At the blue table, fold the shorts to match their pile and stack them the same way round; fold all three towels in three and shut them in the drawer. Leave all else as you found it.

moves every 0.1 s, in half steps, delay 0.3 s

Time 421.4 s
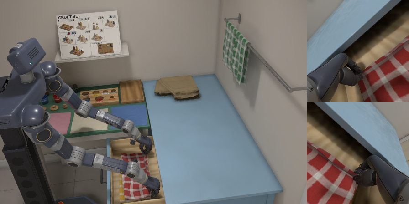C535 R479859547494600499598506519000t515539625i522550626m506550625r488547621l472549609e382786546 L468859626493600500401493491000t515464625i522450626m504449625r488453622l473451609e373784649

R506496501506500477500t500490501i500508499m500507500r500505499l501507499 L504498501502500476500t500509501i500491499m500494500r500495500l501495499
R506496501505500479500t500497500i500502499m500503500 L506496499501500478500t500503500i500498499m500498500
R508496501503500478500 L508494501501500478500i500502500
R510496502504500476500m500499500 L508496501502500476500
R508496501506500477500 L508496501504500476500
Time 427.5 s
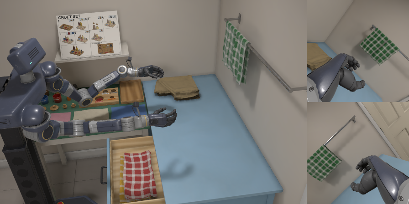C535 R507746589557510582582494444045t515517624i521577625m504577625r487577622l472579609e382764577 L494746686576510436436505424045t515483625i521423626m504423626r487423622l472421609e372775668

R500494500
hold
L498498498500500500500
L498498498
R498498498502500500500
hold
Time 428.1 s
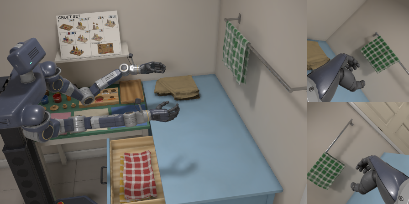C535 R510741593560500580580499440045t515517624i521577625m504577625r487577622l472579609e383759580 L497741690580500440440500420045t515483625i521423626m504423626r487423622l472421609e375773668

R496498497500500500500 L497496495
L495494493
hold
hold
hold
B501500500
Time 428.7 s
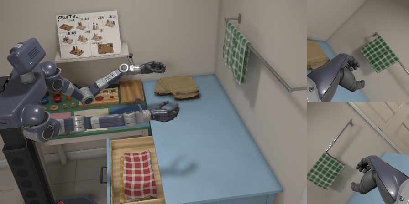C535 R510741593560500580580500440045t515517624i521577625m504577625r487577622l472579609e383759580 L497741690580500440440500420045t515483625i521423626m504423626r487423622l472421609e375773668

L499498496 B506502500
B514505500
B523508500
R506504501 B530511500
B537514500
B542515500
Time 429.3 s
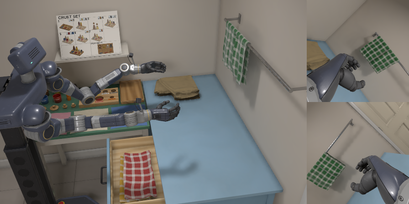C535 R512740593560500580580500440045t515517624i521577625m504577625r487577622l472579609e386759581 L499740691580500440440500420045t515483625i521423626m504423626r487423622l472421609e378773669

B547516500
B550518500
B552519500
B553519500
B553519500
